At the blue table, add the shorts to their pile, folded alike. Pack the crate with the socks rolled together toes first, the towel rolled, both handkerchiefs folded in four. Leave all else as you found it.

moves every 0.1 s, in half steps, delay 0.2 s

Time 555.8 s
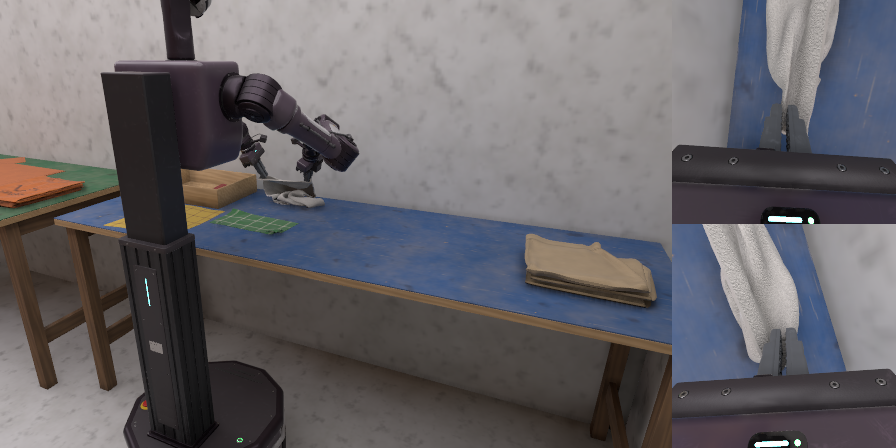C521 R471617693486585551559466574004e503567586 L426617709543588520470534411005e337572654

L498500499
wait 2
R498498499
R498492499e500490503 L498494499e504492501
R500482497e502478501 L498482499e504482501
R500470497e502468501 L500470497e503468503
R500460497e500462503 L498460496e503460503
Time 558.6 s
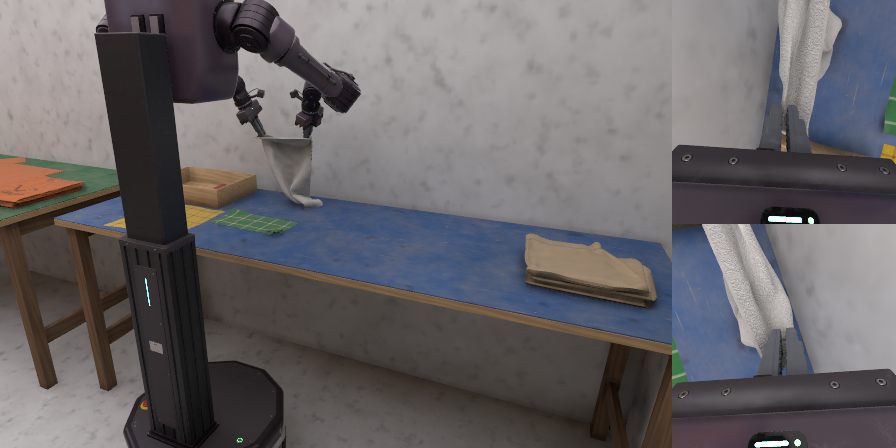C521 R471575693486585551559466574004e503525586 L426575709543588520471534411005e337530654

hold
hold
hold
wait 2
R499486494505498497500 L498486496504502498500
R499470492508498494500 L499470494508502496500
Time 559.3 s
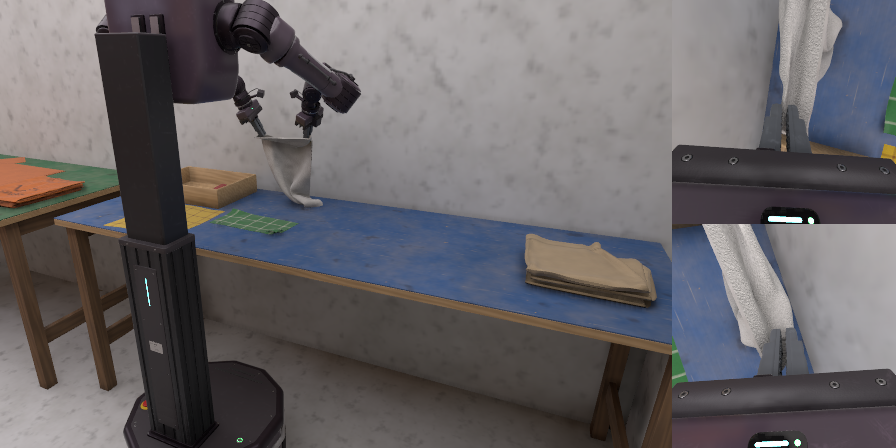C521 R471575693486585551559466574004e503525586 L426575709543588520471534411005e337530654

R503454487512496492500 L500452490515504494500
R504442485516494487500 L499442489519504492500
R503436484517494486500 L499436489519504492500
R503436484517494488500 L500436490519504492500
R506436484517494488500 L499436492520504491500
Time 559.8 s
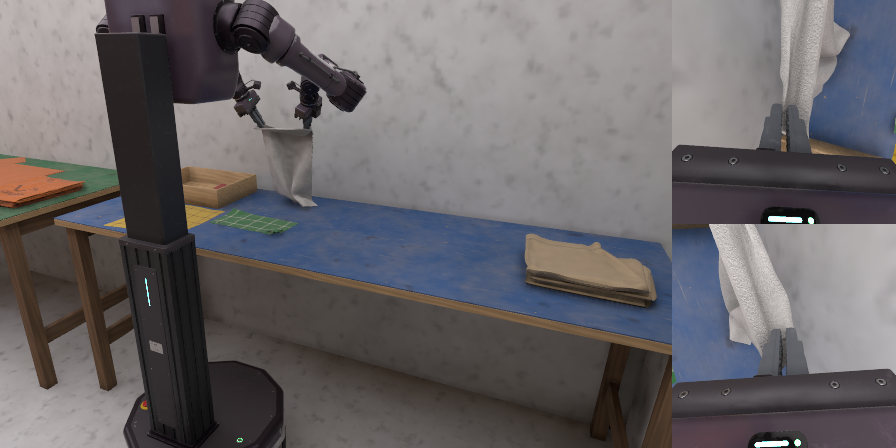C521 R471561690491579560552452571004e508523581 L426561707549582530470548417005e331530653

R506436484517496486500 L499436492520506491500
R506436484517496486500 L498436490519506492500
R504438485517494486500 L498436490519504492500
R507436485519494487500 L499436492522504492500
R507438485517496488500 L499438492521504494500
